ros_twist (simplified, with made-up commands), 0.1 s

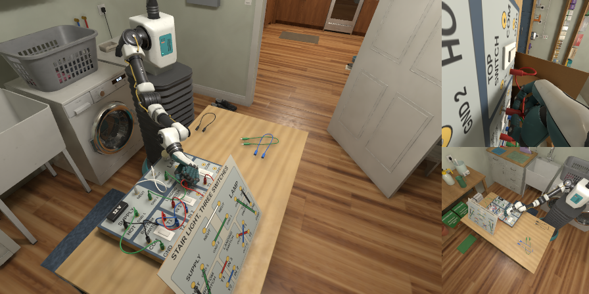R 712 -497 66, 45 -71 -54, 87 49 9, 1, tips 16 35 106, 21 57 109, 7 45 63, -10 43 56, -22 42 51. Base. Camera 1186 -884 830, -46 58 -67, 77 64 3

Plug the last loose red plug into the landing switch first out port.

twist: {linear: {x: -0.003, y: -0.003, z: -0.027}, angular: {x: 0.00, y: 0.00, z: 0.00}}
gripper: {position: 0.000}
thumb: {thumb_x: 0.000, thumb_y: 0.000, thumb_z: 0.000}
index: {index_x: 0.000, index_y: 0.000, index_z: 0.000}
middle: {middle_x: 0.000, middle_y: 0.000, middle_z: 0.000}
ring: {ring_x: 0.000, ring_y: 0.000, ring_z: 0.000}
little: {little_x: 0.000, little_y: 0.000, little_z: 0.000}
cmd_vel: {linear: {x: 0.000, y: 0.000}, angular: {z: 0.00}}
